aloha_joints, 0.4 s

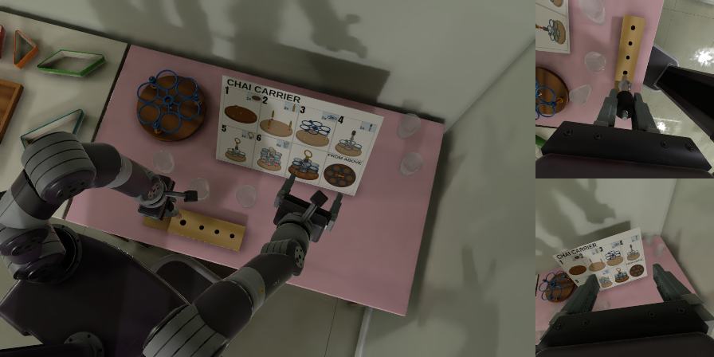R joints 10 -3 19 127 -55 -19 -139, 486 -201 426, 75 14 -64, 18 -98 0, 94. L joints -21 16 24 132 26 6 104, 294 85 231, 2 -6 -100, -95 -33 0, 27. Torso joints 821. Base. Camera 229 -270 1510, 20 15 -97, 58 -82 0
[-0.375, 0.276, 0.422, 2.300, 0.459, 0.113, 1.823, 0.29, 0.167, -0.050, 0.332, 2.212, -0.967, -0.328, -2.433, 1.00, 0.821, 0.000, 0.000, 0.000]

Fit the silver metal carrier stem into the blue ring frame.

[-0.262, -0.002, 0.764, 2.157, 1.034, 0.168, 1.311, 0.00, 0.167, -0.027, 0.291, 2.235, -0.954, -0.331, -2.446, 1.00, 0.821, 0.000, 0.000, 0.000]
